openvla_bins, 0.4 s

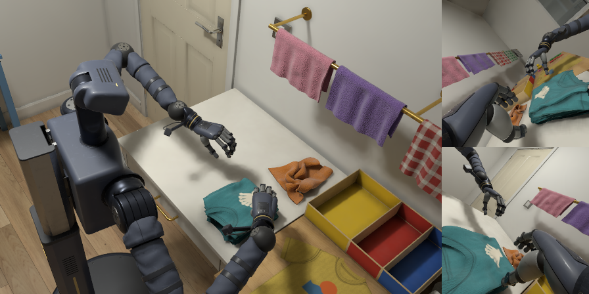R 120 188 1502, 6 18 98, 8 -98 18, 71, tips 15 4 127, 21 91 125, 4 89 125, -13 88 121, -28 92 108. L 5 26 1645, 48 80 35, -68 9 72, 51, tips 15 -14 124, 21 -80 126, 4 -80 125, -12 -81 122, -28 -83 109. Base. Camera 2095, 6 -72 -69

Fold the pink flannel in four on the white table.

138 100 120 159 165 148 147 128 133 128 128 123 128 128 124 128 128 126 128 128 123 128 133 107 128 121 126 83 136 128 128 128 128 128 128 128 128 128 128 128 128 128 128 128 128 128 128
